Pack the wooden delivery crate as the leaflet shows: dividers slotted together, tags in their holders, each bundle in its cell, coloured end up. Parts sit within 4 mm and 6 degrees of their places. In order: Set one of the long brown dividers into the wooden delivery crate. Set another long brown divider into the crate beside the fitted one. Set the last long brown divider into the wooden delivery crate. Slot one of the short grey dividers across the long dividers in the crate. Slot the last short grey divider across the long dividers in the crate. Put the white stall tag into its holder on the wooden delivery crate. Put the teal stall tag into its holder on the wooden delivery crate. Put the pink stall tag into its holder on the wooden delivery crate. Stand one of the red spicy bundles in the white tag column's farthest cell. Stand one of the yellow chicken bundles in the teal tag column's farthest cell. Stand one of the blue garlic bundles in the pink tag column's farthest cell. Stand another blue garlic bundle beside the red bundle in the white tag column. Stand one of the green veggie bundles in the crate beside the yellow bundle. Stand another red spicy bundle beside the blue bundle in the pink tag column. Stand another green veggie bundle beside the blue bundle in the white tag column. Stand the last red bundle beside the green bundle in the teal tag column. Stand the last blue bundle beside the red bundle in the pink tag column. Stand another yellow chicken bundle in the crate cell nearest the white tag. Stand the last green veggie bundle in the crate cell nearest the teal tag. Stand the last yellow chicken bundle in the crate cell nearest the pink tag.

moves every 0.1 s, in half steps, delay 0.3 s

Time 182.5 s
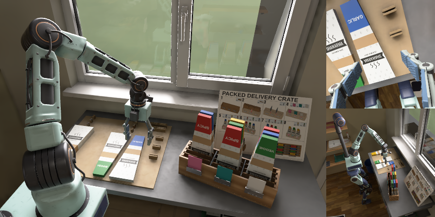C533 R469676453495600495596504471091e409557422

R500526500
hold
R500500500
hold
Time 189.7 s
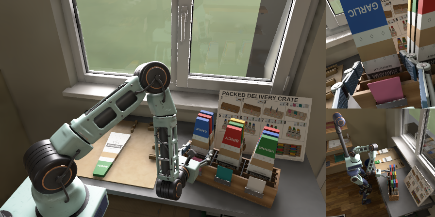C533 R535675430547523585588497452092e489580406

hold
hold
hold
R487492477e513486467
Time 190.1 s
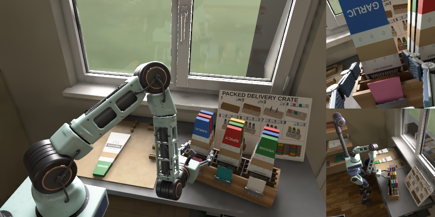C533 R535675430547523585588497452097e489580406

R470482457498496499500e516476457
R447462461489482491500
R425448485480464487500
R415444508477454484500
R416450521477452484500
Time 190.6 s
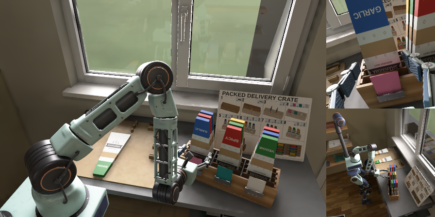C533 R531672424545524586589496454097e491577401

R414456532478450483500e418432515
R412464535479448481500e419442513
R409472538482446481500e425450508
R412476538486446482500e431458504
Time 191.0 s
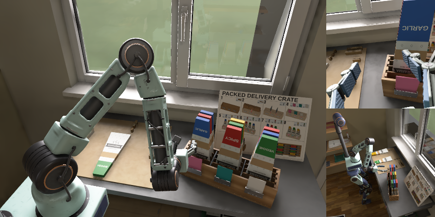C533 R513661426520536591597480487097e479562402

R409482538490446480500e435466503
R411488537492446478500e439470501
R409492536494446478500e440474502
R411494537496448479497e443478501
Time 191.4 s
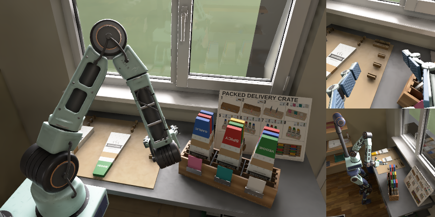C533 R494655435490547588590467528097e462551404

R409498536497448478500e444480500
R410502534498448476500
R410506534501448476500
R410506534502450474500
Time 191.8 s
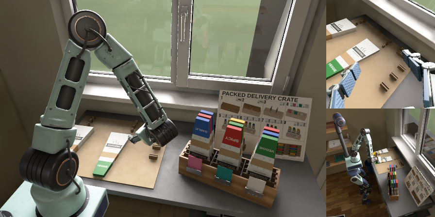C533 R474654443466555576566456561095e449545404

R410510534504450472500
R410512531505452471500
R409514533506452469500e444486484
R410514531506454469497e444488484
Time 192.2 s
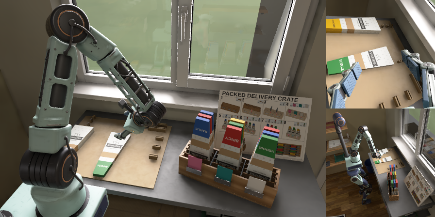C533 R454655451451563560528446579094e438541403

R411516533506456466500e448488480
R413518531507458465500e452490478
R414518529507458465500e453492479
R411520530508458463500e451496482
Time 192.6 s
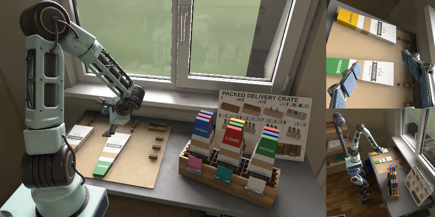C533 R434659459448573544485442580094e426539400

R414520532507460462500
R417524529506462459500
R417526529508464458500
R417528529508464458500
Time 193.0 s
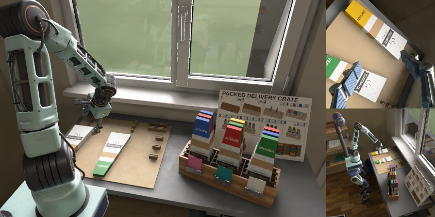C533 R415663466458585532445448566091e415537395

R417534529506464456500
R425540528504468455500e386544500
R433552524504468455500e372562499
R448562518502472458500e382572502
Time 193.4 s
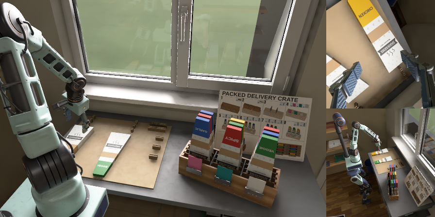C533 R397669472479594526416469544091e401539394

R471560511500482474500e426558511
R492550504500492490500
R501530498
R501510498
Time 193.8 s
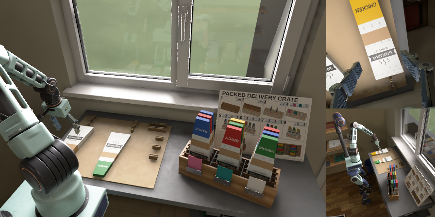C533 R384681478504597525403498523091e375552395

hold
hold
R502518501
R502538501
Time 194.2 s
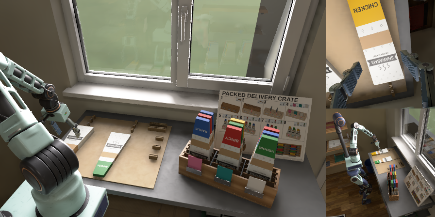C533 R384686478506596526402500521091e371557398

R500550503
R502550501
R502542501
R500530500
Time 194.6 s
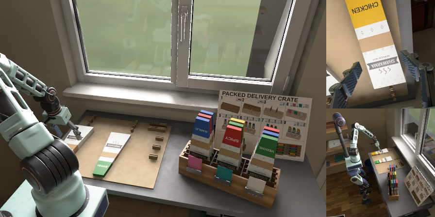C533 R384691478506596526402500521091e371559400

R500516500
hold
R500500500
R500500500500500500481
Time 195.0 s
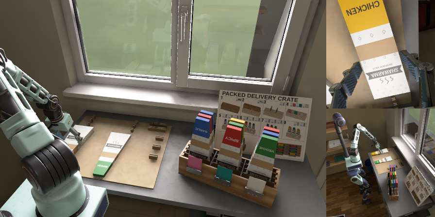C533 R384700478506597526402501521091e371563406

hold
hold
hold
hold
hold
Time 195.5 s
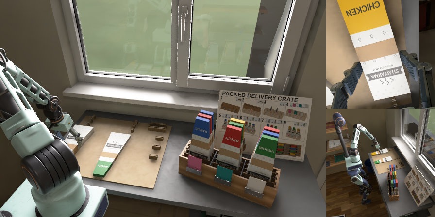C533 R384700478506596526402500521086e372563407

hold
hold
R500472500502502501500
R507444498501506506500
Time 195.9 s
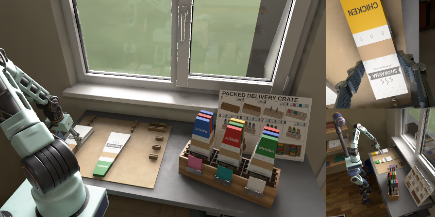C533 R384700478506596526402500521075e372563407

R534428486501516518500
R564428473503526532500e623412492
R584436464502530540500e653416495
R593448458499530540500e650434490
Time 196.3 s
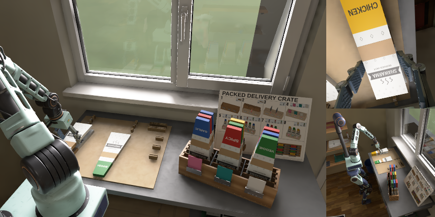C533 R384694478505596526403498523075e373559404

R596458455498530539500e624456480
R597460454496532538500
R597462454497534536500
R598466452499534534500
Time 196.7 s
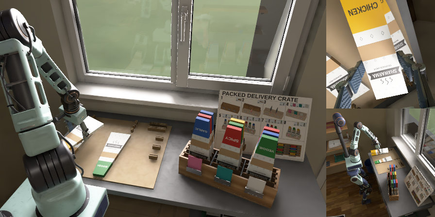C533 R401681470485594529414473543075e403542401

R599468450499536534500
R599468450497536533500
R596468451497536530500
R596470448497538530500
